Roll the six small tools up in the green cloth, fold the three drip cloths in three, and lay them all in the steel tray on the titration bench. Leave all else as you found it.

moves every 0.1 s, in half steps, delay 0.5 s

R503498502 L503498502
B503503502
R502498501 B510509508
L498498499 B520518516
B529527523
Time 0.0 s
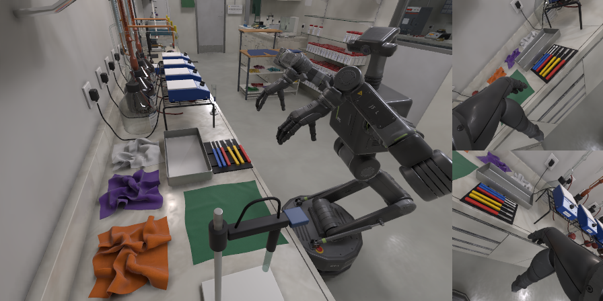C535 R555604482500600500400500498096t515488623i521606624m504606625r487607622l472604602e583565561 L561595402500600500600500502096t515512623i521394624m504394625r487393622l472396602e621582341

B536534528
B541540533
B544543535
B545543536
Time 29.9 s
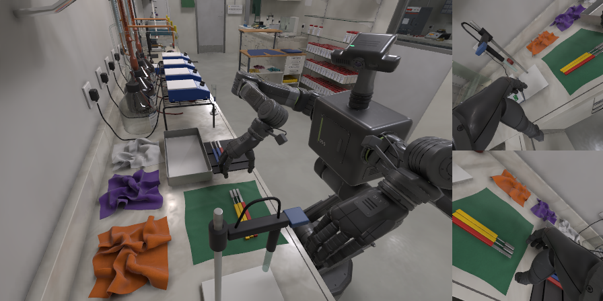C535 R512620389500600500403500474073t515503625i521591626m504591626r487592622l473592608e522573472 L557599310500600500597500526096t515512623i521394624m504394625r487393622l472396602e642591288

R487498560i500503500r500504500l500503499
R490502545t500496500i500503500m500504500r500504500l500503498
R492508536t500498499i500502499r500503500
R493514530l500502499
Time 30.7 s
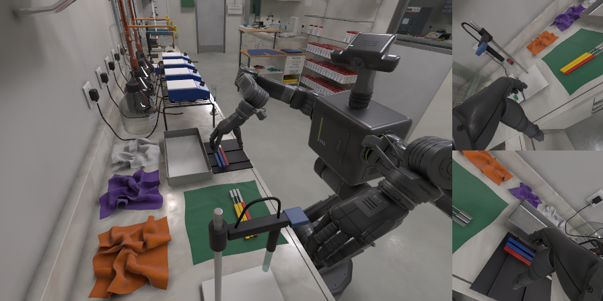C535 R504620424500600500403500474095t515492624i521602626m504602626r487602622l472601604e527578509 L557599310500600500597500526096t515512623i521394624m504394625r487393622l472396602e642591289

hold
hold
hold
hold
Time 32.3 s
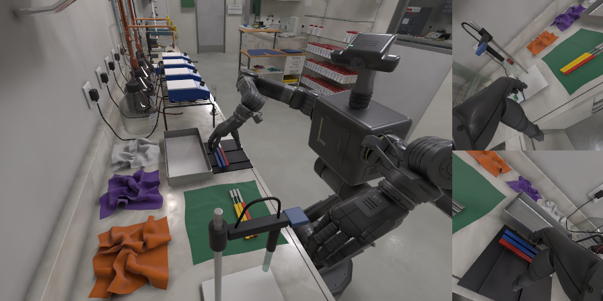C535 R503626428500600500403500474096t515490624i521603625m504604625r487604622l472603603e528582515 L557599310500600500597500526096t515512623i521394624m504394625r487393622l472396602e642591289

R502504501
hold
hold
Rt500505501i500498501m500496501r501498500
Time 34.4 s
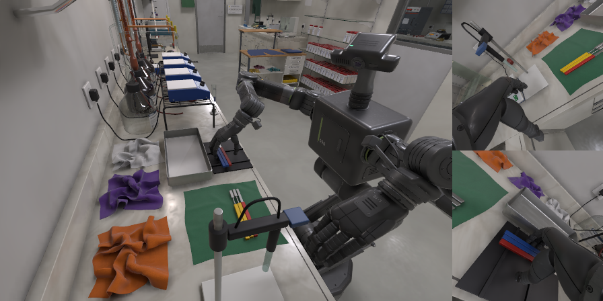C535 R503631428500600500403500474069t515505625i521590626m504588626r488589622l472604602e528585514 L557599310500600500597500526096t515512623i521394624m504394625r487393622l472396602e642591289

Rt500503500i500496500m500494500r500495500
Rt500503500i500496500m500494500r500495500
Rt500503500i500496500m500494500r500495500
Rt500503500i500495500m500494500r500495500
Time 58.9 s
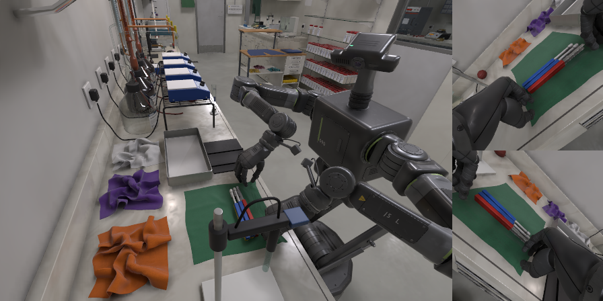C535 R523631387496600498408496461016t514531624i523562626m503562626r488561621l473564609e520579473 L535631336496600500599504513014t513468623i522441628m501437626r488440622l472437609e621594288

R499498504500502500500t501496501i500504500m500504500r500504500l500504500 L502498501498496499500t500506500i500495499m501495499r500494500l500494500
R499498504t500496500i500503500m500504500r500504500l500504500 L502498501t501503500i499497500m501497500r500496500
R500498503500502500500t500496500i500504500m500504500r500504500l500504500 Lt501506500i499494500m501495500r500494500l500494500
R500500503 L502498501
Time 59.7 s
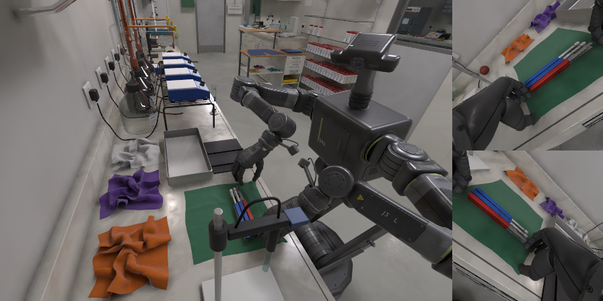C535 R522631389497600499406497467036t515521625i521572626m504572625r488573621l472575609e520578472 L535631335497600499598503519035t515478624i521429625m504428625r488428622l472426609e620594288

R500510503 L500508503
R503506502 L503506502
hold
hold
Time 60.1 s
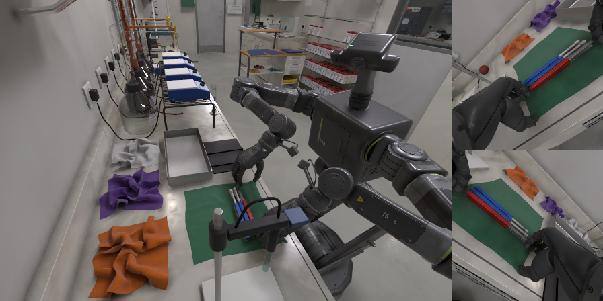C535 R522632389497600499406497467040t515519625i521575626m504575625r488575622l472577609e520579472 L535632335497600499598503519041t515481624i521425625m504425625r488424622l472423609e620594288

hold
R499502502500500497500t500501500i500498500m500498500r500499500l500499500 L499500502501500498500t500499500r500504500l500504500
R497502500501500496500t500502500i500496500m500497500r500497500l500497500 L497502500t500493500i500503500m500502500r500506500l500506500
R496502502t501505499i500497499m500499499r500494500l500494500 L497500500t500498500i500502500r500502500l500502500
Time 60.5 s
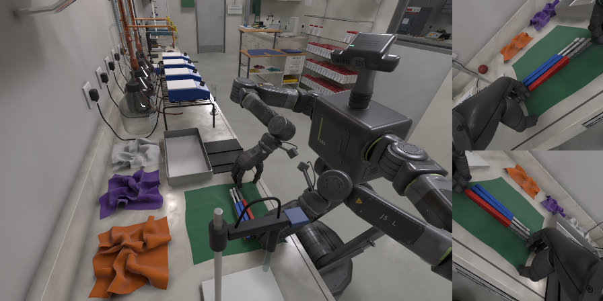C535 R522634389497600499406497467040t515520625i521575626m504575625r488575622l472577609e520580472 L535634335497600499598503519041t515481624i521425625m504425625r488424622l472423609e620595288

R497502500t501515497i500493498m500497499r500494500l500494500 L497500500t500492499i500504499m500502499r500503500l500503500
R497502500t502525493i500489497m500494498 L496500502t502477494i500512498m500507498r500503500l501503500
R497500500t503533488i499484496m500491498r500498500 L496500502t504462486i500520495m500511497e496490502
R497498500t504530486i499483495m500490497r500497500l500497500 L497498500t504464483i499520494m500512497r500504500l500503500e500492500
R499498502t502518492m500492498r500495500l500495500 L499496502t503478489i499515495m500511498r500506500l500506500
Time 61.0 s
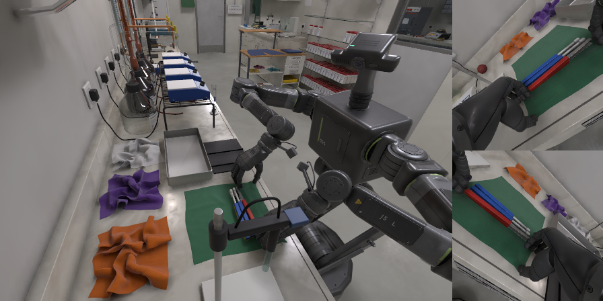C535 R522634389499600500406499467038t515520625i521573626m504573625r488574622l472576609e520580472 L535634335498600500598502519039t515480624i521425625m504426625r488428622l472426609e620595288

R499498502t501508498i500489497m500495500r500495500l500495500 L499498502t501493497i500510497m500506499r500506500l500507500
Rt501503500i500489497r500495500l500495500 Lt498523510i501494503m500496504r500501500l500502500
R496498502t500500501i500490498r500495500l500495500 L496498502i501496503r500499500
R496498502t500497503i500493499m500500501r500495500l500495500 Li500496502
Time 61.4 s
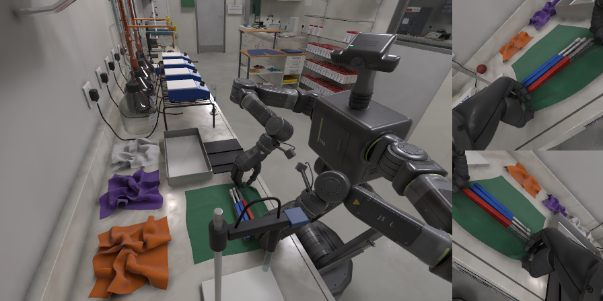C535 R521634388499600500406499467005t516544618i521561623m504567623r488568621l472570609e520581472 L534634335498600500598502519006t517457619i521438623m504433623r488431622l473430609e619594288

Rt499493503i500496499 Li500498501m500497501
Rt499493504i500499500m500501502r500498500l501498500 Lt500505501
Rt500493503r500498500l501498500 L502500501t500505501m499497500
Rt500493503i500501501 Lt500506501
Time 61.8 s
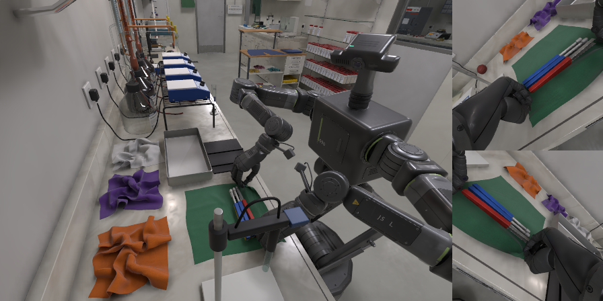C535 R520634388499600500406499467000t517552617i521561624m504559623r488562622l472564609e520581472 L533634334498600500598502519000t517450617i521440623m504442623r488437622l472436609e619594288

Lt500506501m500499500
Rt500496502r500499500l500499500 Lt500506501m500501500
hold
Lt500505501
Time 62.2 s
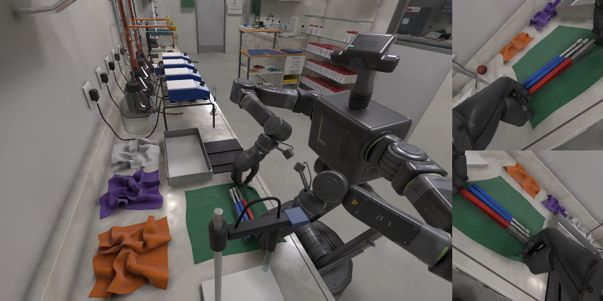C535 R520634388499600500406499467000t516546620i521557624m504559624r488558622l472560609e520581472 L533634334498600500598502519015t515467624i521436626m504437625r488436622l472434609e618594288

R502500501r500499500l500499500
Lt500506501i500499500m500499500r500499500l500499500
R502500501499500502500t501510496i500494498m500497499 L504498501l500498500
R503500502499500504500t503524489i499486495m500493497 L507492500499500502500l500499500
R503500502499500504500t505535479i499480491m500489495 L508492499t500507500i500497500m500497500r500497500l500497500
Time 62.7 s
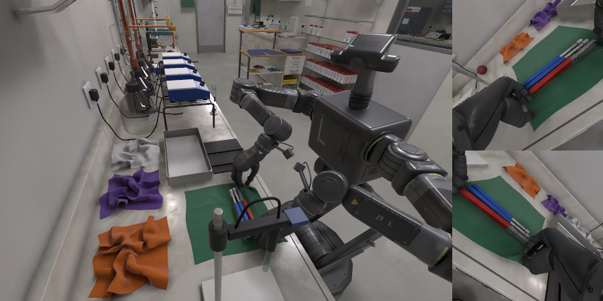C535 R520634388499600500406499467005t516539623i521558625m504560625r488556622l473557609e520581472 L533634334498600500598502519019t515470624i521436626m504436625r488436622l472434609e618594288

R500498503498500503500t505532480i499480491r500499500 L509492501t500501500i500499500m500499500r500499500l500499500
R498498503498500503500t505526483m501493497l500499500 L509494504499500502500t500501499i500496500m500496500r500496500l500495500
R496498502t506523485i499480491m501494498r500498500l500498500 L509496504t500497500i500499500m500498500r500499500l500498500
Rt506523485m501493498 L508498503500498503500t500502500i500495500m500495500r500495500l500495500
Rt501489506i500499501m500502503r500497500l500497500 L508498503t500499500i500499500m500499500r500499500l500499500
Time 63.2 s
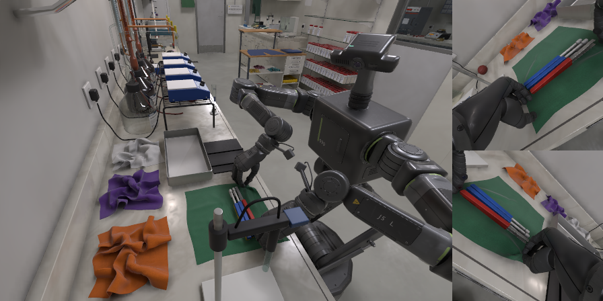C535 R520634388497600499406497467000t515549620i520555624m504555623r488555622l473557609e520581472 L533633334497600500598503519025t515475625i521435626m504435625r488435622l472433609e619594288

Rt501491506i501497500m500499502r500495500l500495500 L508498503t500505500i500494500m500495500r500494500l500495500
Rt501493505i501495500m500498502r500495500l500495500 L507498505
Rt500497503i500494500m500496501r500496500
Rt500500501i500493499m500495500 L502500501
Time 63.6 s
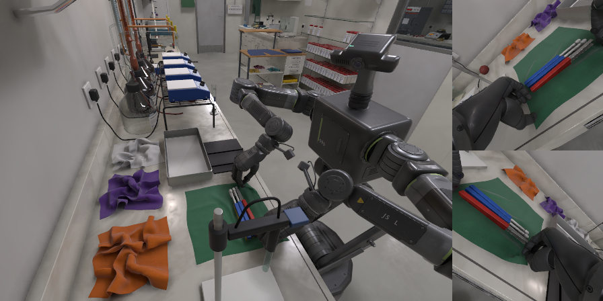C535 R519634388496600498406495467000t514553618i520556625m504553623r488553622l472555609e520581472 L535633334496600499598504519029t515476625i521432626m504432625r487431622l472429609e621594288

Ri500491498m500495500 L502502501
Rt502511495i499488495m500495497 L502502501
Rt504528486i498480491m501491495 L500502503
Rt507541474i497473486m502488492 L500502503
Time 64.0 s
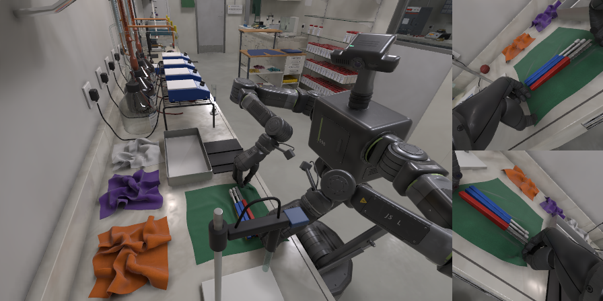C535 R519634388495600498406495467000t515547623i521556626m504552626r488548622l472550609e520581472 L536633335495600500598505520039t515480625i521426626m504427625r487426622l472424609e622594288

hold
Rt508537476
hold
hold
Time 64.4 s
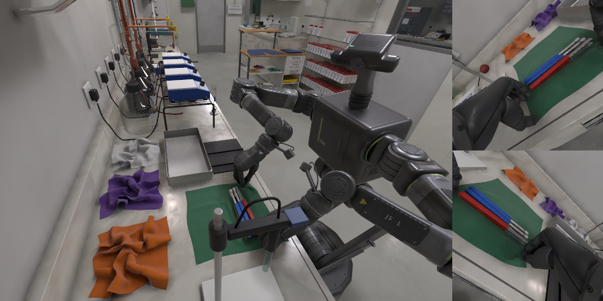C535 R519634388495600498406495467000t514547624i522553626m503549626r488547622l472549609e520580472 L536633334495600500598504520040t515481625i521425626m504426625r487425622l472423609e622594288

hold
hold
Lt501499499
hold
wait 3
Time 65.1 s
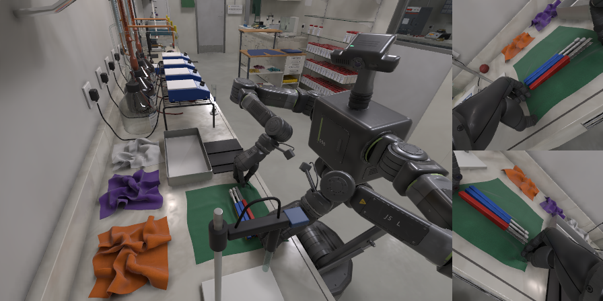C535 R519634388495600498406495467000t513552622i521551626m502548625r488547622l472549609e520581472 L536634334496600500598504520041t515481625i521425626m504426625r487425622l472423609e622594288

hold
Lt501500501
hold
hold
Rt508533478
Lt500501500
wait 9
Ri497475487
hold
Lt501501501
hold
Rt508529480m503489494
hold
Lt500502500
hold
hold
hold
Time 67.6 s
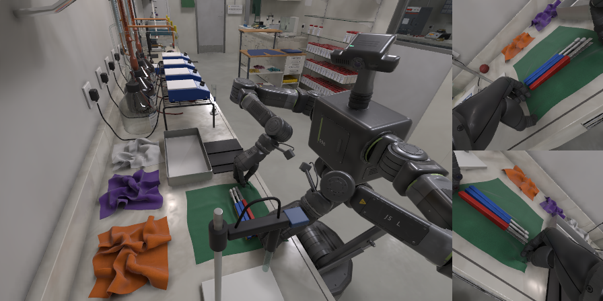C535 R519634388496600498406495467000t513557620i522550625m502548625r488547622l472549609e520581472 L536633334496600500598504520040t515480625i521425626m504426625r487425622l472423609e622594288

hold
hold
hold
Lt500502500
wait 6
R500492503t506527481i496477488m501490494 L502498504t501503500i500499500m500499500r500499500l500499500
R502484504t504516490i497484492m501494496r500502500l500501500 L502496504t501504500i500498500m500498500r500498500l500498500
R502480504500500500500t502492501i499500499m500505500r500508500l499508500 L504492505
R502482504t500485504i499501500m500504500r500506500l499505500 Lt500503500i500498500m500498500r500498500l500498500
R502488504t500479504i498507500m500509500r500508500l500508500 L505494503498500499500t499500500
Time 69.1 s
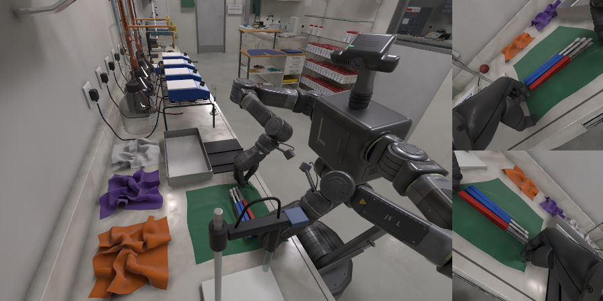C535 R519634388496600499406495467000t514557620i522550625m504548625r488547622l472549609e520581472 L536634334496600500598504520040t515481624i521425626m504426625r487425622l472423609e622594288

R504494505t501484505i498504500m500505501r500503500l501503500 L505496503t499500500m500498500r500498500l501498500
R507498505t500478505i500509501m500511502r500507500l500507500 L505496506i500499500
R508498506t499481505i501507502m499508503r500503500l501503500 L505496506t500501500i500498500m501498500r500498500l500498500
R510498507t499475505i502512503m499512503r500507500l500507500 L505496506
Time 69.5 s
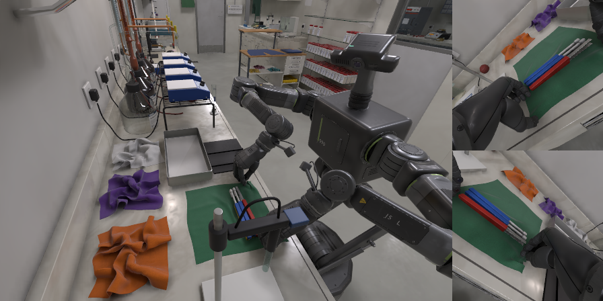C535 R519631388496600499406496467000t515556619i523551625m504550625r488551622l472553609e520579473 L536633335495600500598504520045t516484624i521424626m504424625r487423622l472422609e622594288

R510498507t499481504i500506502m500508502r500501500l501501500 L507498505t500502500i500498500m500498500l500498500
R509500504t500488501i499507500m500508500r500506500l500506500 L505498503r500499500
R508500503t500497501i499502500m500503500r500502500l500502500 L504498505t500502500i500498500m500498500r500498500l500498500
R507500505t501493501i499507499m500507500r500507500l500507500
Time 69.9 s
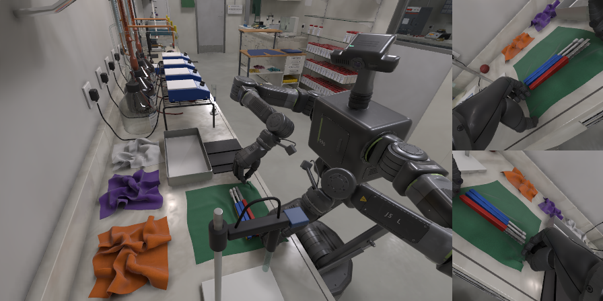C535 R520631389496600499406496467000t514553618i522553624m504551623r488558622l472560609e520579473 L537632335496600499598504520048t515485624i521422626m504422625r487421622l473420609e622594288

R505500503t501492501i499508500m500509500r500509500l500509500
R503502502i499507499
R502504501m501504500 L503498502
R500506503 L503500502
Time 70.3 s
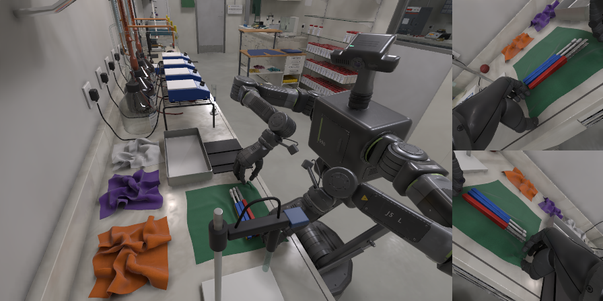C535 R522631389496600499406496467019t514530623i522564627m503563625r488563622l472565609e520578473 L538632336496600499598504520051t515486624i521420626m504420625r487420622l473417609e622594288

R500506503 L502502501
R500506503 L500504503
R502508501 L500504503
R503506502
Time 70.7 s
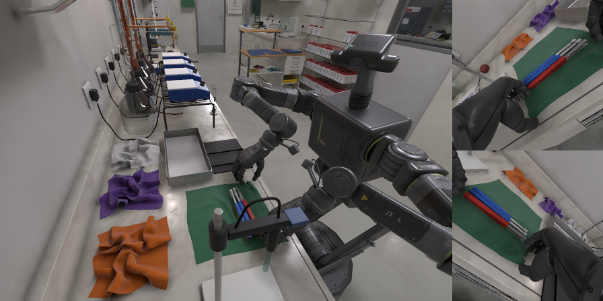C535 R522631389496600499406496467035t514522624i521572626m503572625r488572622l472574609e520579473 L538632336496600499598504520053t515487624i521419626m504419625r487419622l472416609e622594288

R503504502 L502500501
hold
Rt501500501
hold
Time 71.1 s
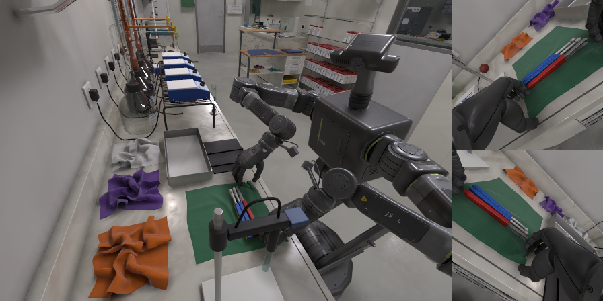C535 R522633390496600499406496467037t514521624i521572626m504572625r488573622l472575609e520580473 L538633336496600499598504520053t515487624i521419626m504419625r487419622l472416609e622594288

hold
Rt501502500i500496500m500497500r500497500l500498500 Lt500497500i500503500m500503500r500503500l500502500
R499504502t501505500i500494500m500495500r500495500l500495500 L499500502t500495500i500505500m500505500r500505500l500504500
R499504502500500500500i500494500m500495500r500495500 Li500505500m500505500r500505500l500504500
Rt501505500i500494500m500495500r500495500l500495500 L497500500t500495500i500506500m500505500r500505500l500504500
Rt501506500i500494500m500495500r500495500l500495500 L494500501t500495500i500506500m500505500r500506500l500504500
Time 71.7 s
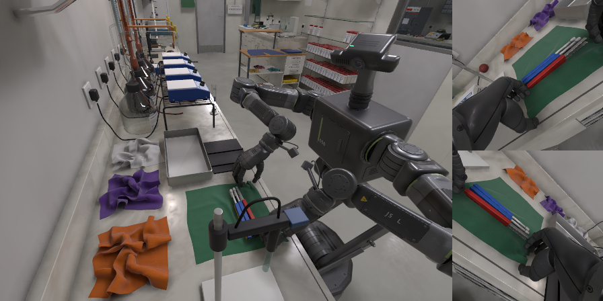C535 R523634390496600499406496467035t514522624i521573626m504572625r488573622l472575609e520580473 L538634336496600499598504520053t515487624i521419626m504419625r487419622l472416609e622594288

R496504502t501507500i500494500m500495500r500495500l500495500 L493500500i500506500m500505500r500506500l500504500
Rt501508500i500494500m500495500r500495500l500494500 Lt500495500i500506500m500505500r500506500l500504500
R496504502t501509499i500494500m500494500r500495500l500494500 L494500501t500495500i500506500m500505500r500506500l500504500
R496504502t501510499i500494500m500494500r500495500l500494500 Lt500494500i500507500m500505500r500506500l500505500
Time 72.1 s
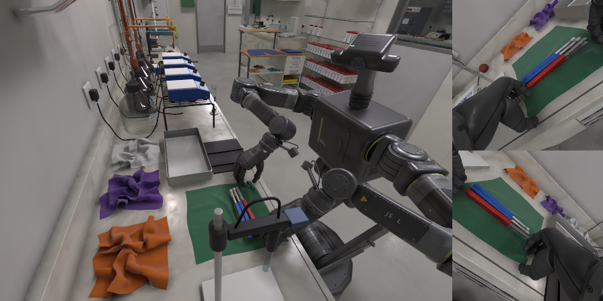C535 R523634389496600499406496467029t514523625i521567626m504568625r488568622l472570609e520580473 L538634336496600499598504520046t515485625i521424626m504424625r487423622l472420609e622594288

Rt501509499i500493500m500494500r500495500l501494500 L497500500t500494500i500507500m500505500r500506500l500505500
Rt500507499i500493499m500494499r500495500l501494500 Lt500493500i500507500m500505500r500506500l500505500
Rt500507499i500493498m500494499r500495500l500494500 Lt500493500i500507500m500505500r500506500l500505500
Rt500507500i500494499m500495500r500495500l500494500 Lt500492500i500507500m500505500r500506500l500506500
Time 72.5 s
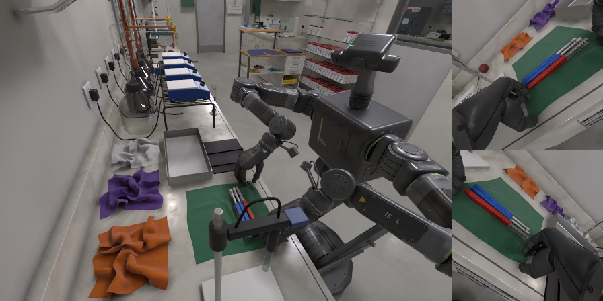C535 R523633389497600499406496467019t514526625i521559626m504561626r488562622l472563609e520580473 L537634336496600499598504520037t515482625i521432626m504430625r487431622l472425609e622594288

Rt500506500m500496500r500495500l500494500 Lt500491499i500507499m500505500r500506500l500506500
Rt500507499m500495500r500495500 Lt500491499i500507499m500505500r500506500l501506500
Rt500509499r500495500 Lt500492499i500506499m500505500r500506499l501506500
Rt500508499i499498499m500500499 L499500502t500494500i500505500m500505500r500506499l500506500
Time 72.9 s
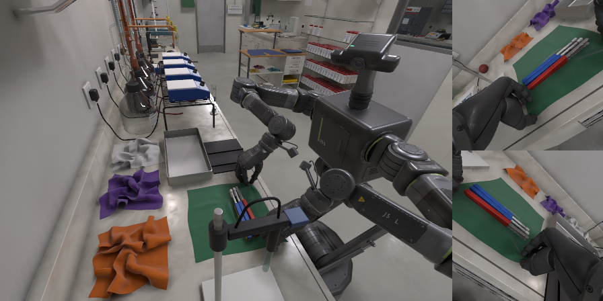C535 R522634389496600499406496467004t515534625i521551626m504554625r488555622l473556610e520580473 L537634336496600499598504520025t515478625i521440626m504437625r487438622l472432609e621594288

Rt501511497i499496499m500499499 Lt500494500i500504499m500506500r500506500l500506500
Rt501515495i499494498m500497498 Lt500494500m500506500l500506500
Rt502517494i499493497m500496498 Lt500492499m500506499l500506500
Rm500496498 Lt500491499m500505499l500505500
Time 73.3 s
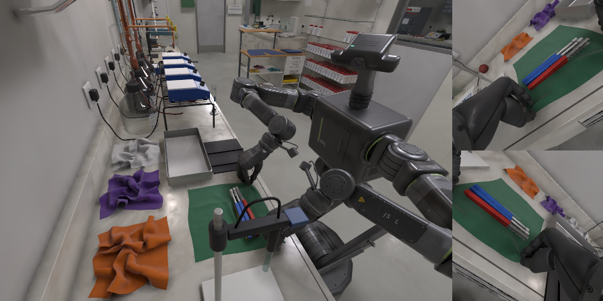C535 R522634389496600499406496467000t515536626i522548625m504549626r488550622l472550610e520580473 L537634336496600499598504520011t515471625i521448625m504442626r487445622l472438609e621594288

Lt501490499
Lt501492499m499500500
Lt501490497i499503499m500502499
Lt501485495i499506497m500504498
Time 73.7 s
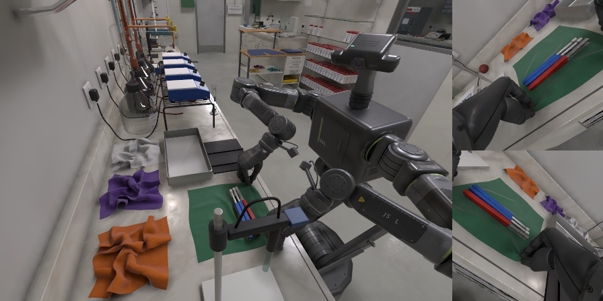C535 R522634389496600499406496467000t514538625i521548625m504549625r488547622l472549610e520580473 L537634336496600499598504520000t514466625i521453625m504450626r487452622l472447610e621594288

Lt502483494i499507497
hold
hold
hold
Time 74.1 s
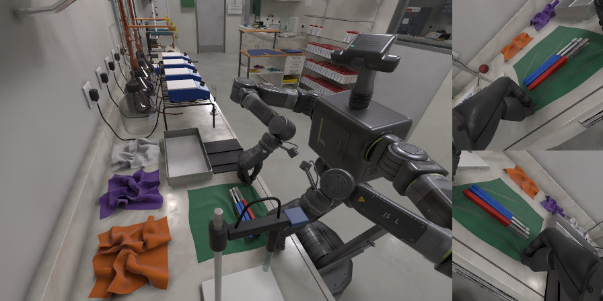C535 R522634389496600498406496467000t514538625i521547624m504549625r488547622l472549610e520580473 L537633336496600499598504520000t514464626i522452625m504452626r487453622l472451610e621594288

R498500503 L499498502
R496496502 L499494502
R496490502 L497488500
R499486502 L497484500
